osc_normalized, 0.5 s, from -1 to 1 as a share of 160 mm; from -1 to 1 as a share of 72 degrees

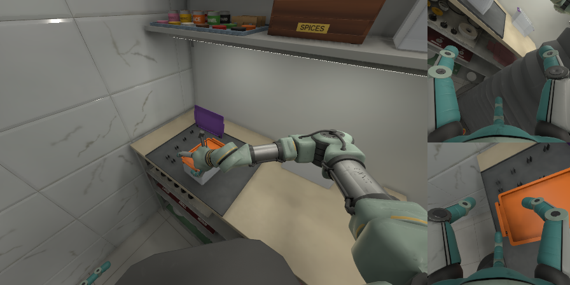R 556 8 152, 62 50 -61, 3 -79 -61, 90, tips 0 -53 147, 46 26 146, -46 26 146. L 182 219 112, 52 -79 -32, -9 -43 90, 142, tips 0 82 147, 71 -41 147, -71 -41 147. Base. Camera 106 -13 640, 73 -12 -67, -17 -99 0

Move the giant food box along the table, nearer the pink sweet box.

[-0.012, 0.015, 0.026, 0.000, 0.000, 0.000, -0.27, 0.000, 0.000, 0.000, 0.000, 0.000, 0.000, 0.000, 0.000, 0.000, 0.000, 0.000, 0.000, 0.000, 0.000, 0.000, -1.00, 0.000, 0.000, 0.000, 0.000, 0.000, 0.000, 0.000, 0.000, 0.000, 0.000, 0.000, 0.000]
